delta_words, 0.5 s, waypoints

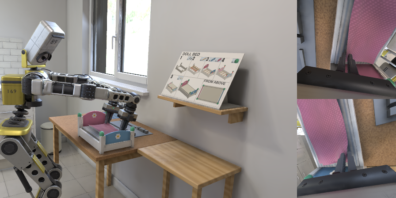R -135 453 1413, -30 95 -2, 78 26 57, 8. L -251 453 1570, -25 96 -10, -77 -26 -58, 8. Base. Camera 547, 1 18 98, 100 -6 0

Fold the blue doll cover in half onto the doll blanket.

R right 6 up 10 away 4 tipright 1 open 24 L right 6 up 9 away 4 tipright 1 open 24 B500500500
